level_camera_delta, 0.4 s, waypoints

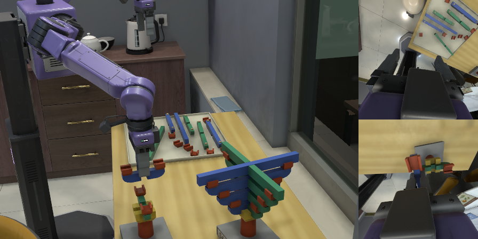R -119 577 1045, -1 100 1, 28 2 -96, 14. L -153 370 1834, 0 100 0, 41 0 -91, 94. Base. Camera 772, -2 39 92, 100 4 0

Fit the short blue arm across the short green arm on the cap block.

R500528447498503501486 L500500500500500500500 B500500500
